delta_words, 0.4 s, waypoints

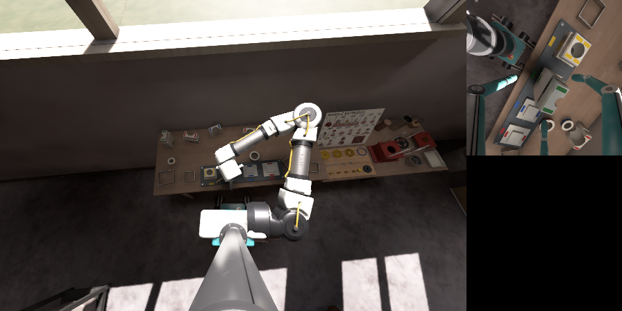R -20 912 230, -2 98 20, -9 -20 98, 135, tips 0 -74 200, 64 37 200, -64 37 200. Base. Camera 1059, 0 93 36, 100 0 0

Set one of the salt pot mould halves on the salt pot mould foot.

R right 12 up 40 away 29 tipnear 1 cw 1t500500500i500500500m499500500
